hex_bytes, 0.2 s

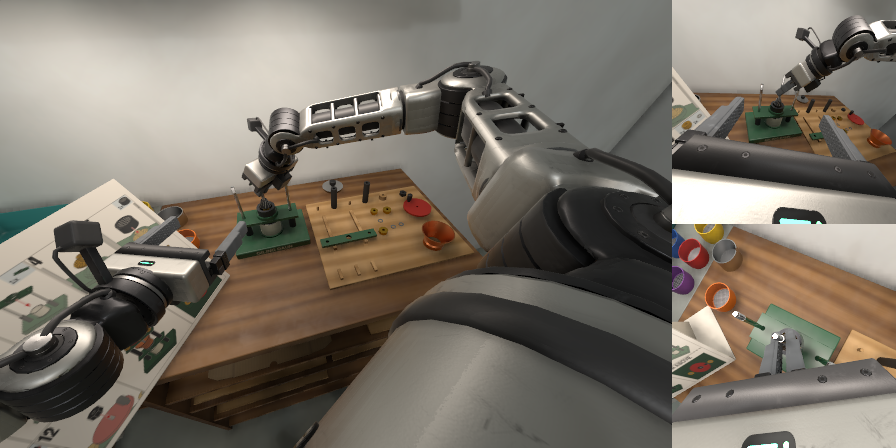R -185 336 470, -48 82 32, 56 0 83, 7. L -208 260 260, 10 17 98, 99 0 -10, 106. Base. Head -44 44. Camera 500, 0 69 72, 100 0 0

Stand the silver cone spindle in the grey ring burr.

7E17FF82F800800800FF980080080080080080009D800800800800800
